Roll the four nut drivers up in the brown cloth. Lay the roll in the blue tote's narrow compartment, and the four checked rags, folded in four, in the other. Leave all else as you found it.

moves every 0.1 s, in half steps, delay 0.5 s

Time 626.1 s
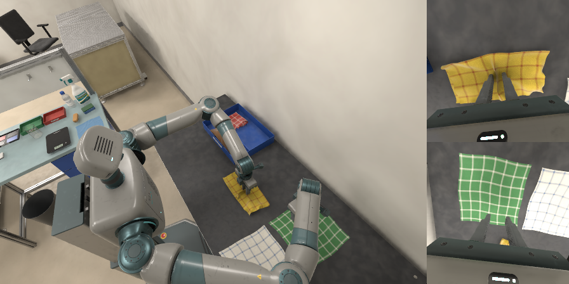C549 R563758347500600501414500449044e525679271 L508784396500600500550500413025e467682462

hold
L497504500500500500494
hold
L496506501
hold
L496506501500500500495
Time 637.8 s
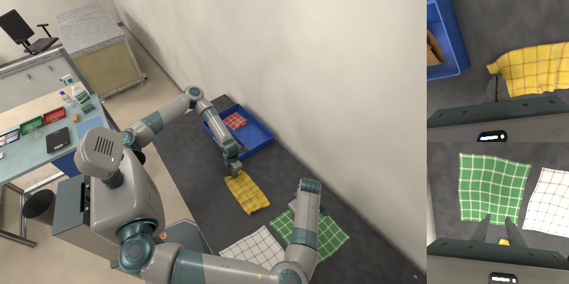C549 R562758348500600500414500449044e525679271 L494784420503600495549494413003e446682486

L503484492503500500500
L503474492504500501500
L504468490506500503500
L504464487506500503500
L506464483507500504500
L509462480507500504500
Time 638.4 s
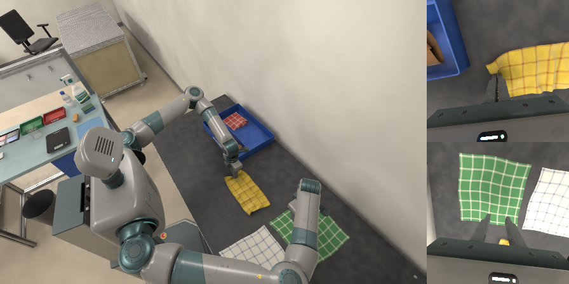C549 R563758348500600500414500449044e525679271 L495784419503600495549494413003e447682486

L512462478508500506500e537472464
L513464473510500504500e541470459
L515468469511500506500
L516472465513500507500
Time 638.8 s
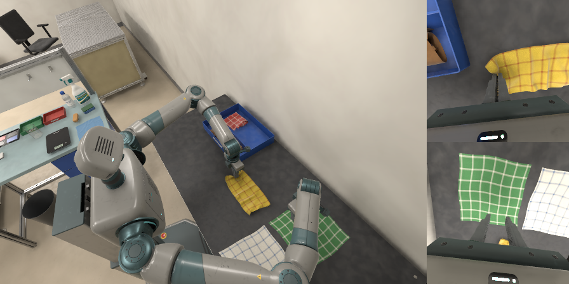C549 R563758347500600500414500449044e525679271 L496778418501600498549498413003e450678483

L519476462513500507500
L520478461513500507500
L520482461513500507500
L519484459513500507500
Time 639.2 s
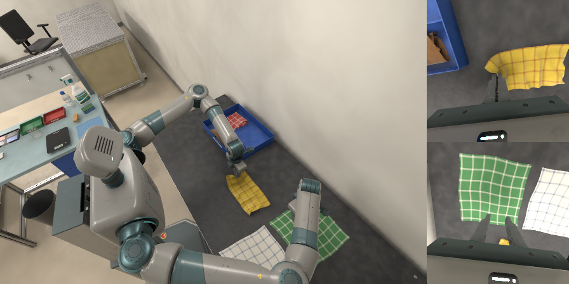C549 R563758348500600500414500449044e525679271 L498772413498600504549504413003e456673477

L520490458515500507500
L520494458515500507500
L520498458515500507500
L520500458514500509500
